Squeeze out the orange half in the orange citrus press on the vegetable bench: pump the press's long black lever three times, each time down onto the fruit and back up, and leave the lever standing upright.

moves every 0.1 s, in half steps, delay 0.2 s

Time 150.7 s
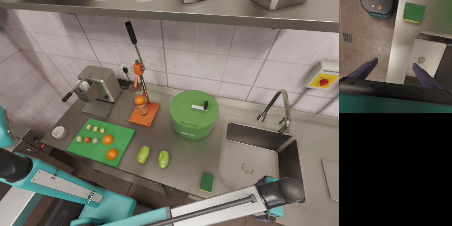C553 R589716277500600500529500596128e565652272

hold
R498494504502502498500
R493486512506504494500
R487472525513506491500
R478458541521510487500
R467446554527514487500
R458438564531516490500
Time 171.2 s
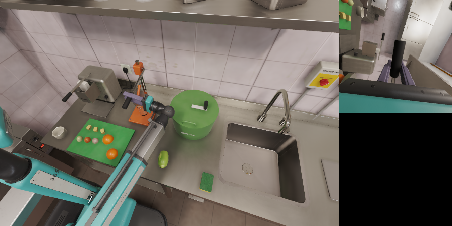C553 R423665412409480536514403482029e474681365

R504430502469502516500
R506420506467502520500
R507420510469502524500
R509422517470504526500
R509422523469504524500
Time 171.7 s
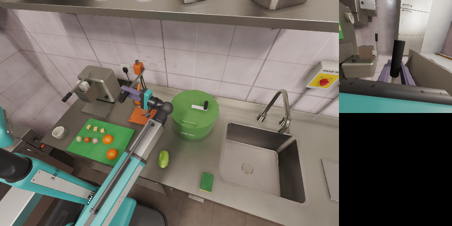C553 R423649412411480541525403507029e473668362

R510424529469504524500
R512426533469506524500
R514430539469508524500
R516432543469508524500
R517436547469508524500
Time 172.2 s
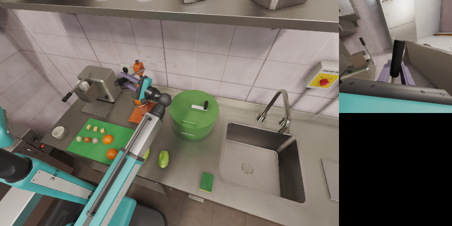C553 R426631419416479550542416534029e472652363

R519440551467508522500
R519444555467508522500
R521448559467510520500
R523452563467512520500
R522458565467512520500
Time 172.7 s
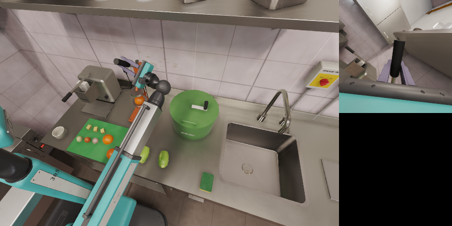C553 R430615431422483560556438555029e473636369

R522464567467512520500
R524468569467512518500
R526474574465512518500
R526478574465512516500
R522486567469512514500
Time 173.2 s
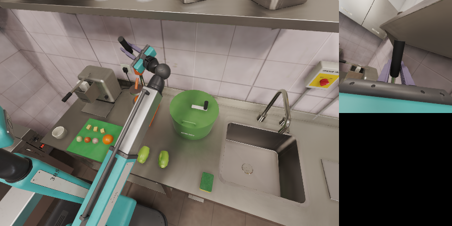C553 R436606447428492569567466566029e475622379

R521492557475512513500
R516496543481510509500
R510500531486508505535
R507502518
R503502510496504502500
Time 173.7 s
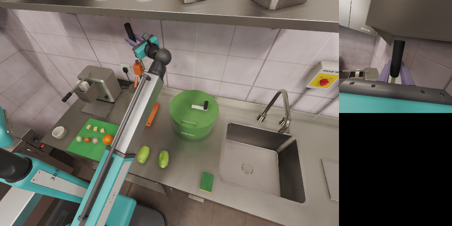C553 R440603460433501574573486567029e477613388

hold
hold
hold
hold
hold
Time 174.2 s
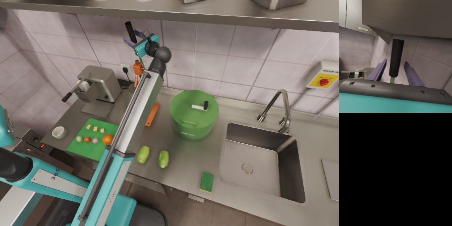C553 R441603461434502575574488566064e477612389

hold
R513500485
R528500467
R547502447
R558504435
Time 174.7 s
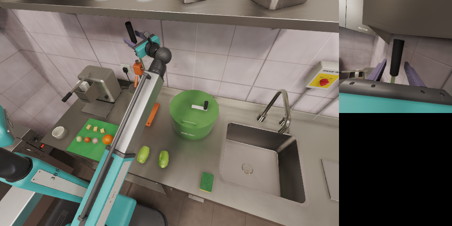C553 R443603458434502575574488566064e479612386

R562506427
R564508427
R564514429
R560516431
R547514445
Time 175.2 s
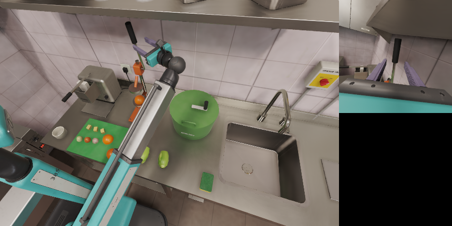C553 R460605440434502575575488566064e492615369

R534510460
R519506479
hold
hold
hold
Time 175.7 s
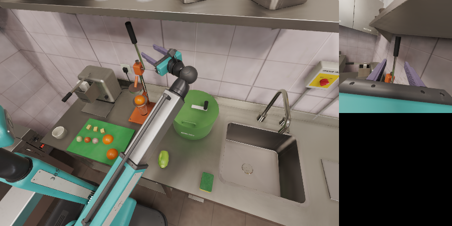C553 R467608431434502575574488566064e499617361

hold
hold
hold
hold
hold
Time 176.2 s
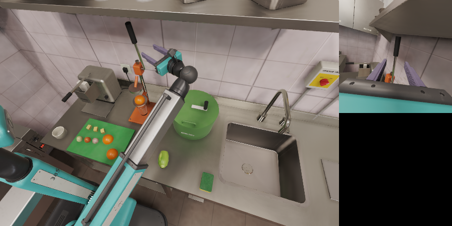C553 R467608431434502575574488566064e499617361

hold
hold
hold
hold
hold
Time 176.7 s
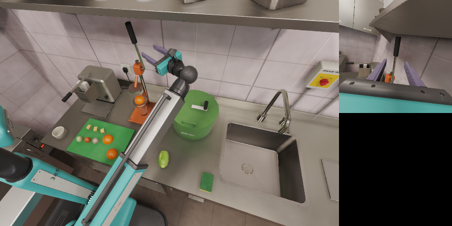C553 R467608431434502575574488566064e499617361

done
